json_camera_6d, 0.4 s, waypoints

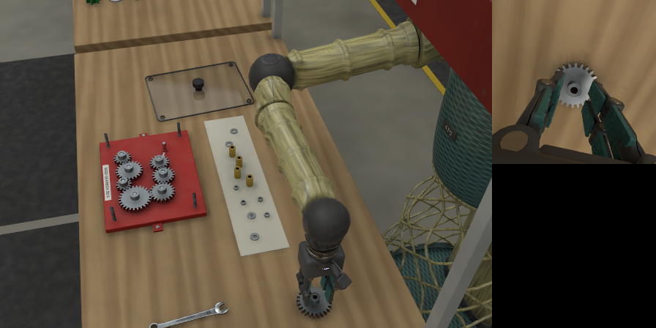R 150 269 1198, 1 71 70, -98 16 -15, 36. Base. Camera 1090, 0 -71 -71
{"arm": {"position": [0.150, 0.269, 1.198], "rotation": [0.218, 0.686, -0.694, -0.976, 0.159, -0.150], "gripper": 0.036}, "base": [0.000, 0.000, 0.000]}

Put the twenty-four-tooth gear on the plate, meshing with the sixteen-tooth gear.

{"arm": {"position": [0.149, 0.283, 1.213], "rotation": [0.218, 0.686, -0.694, -0.976, 0.159, -0.150], "gripper": 0.036}, "base": [0.000, 0.000, 0.000]}
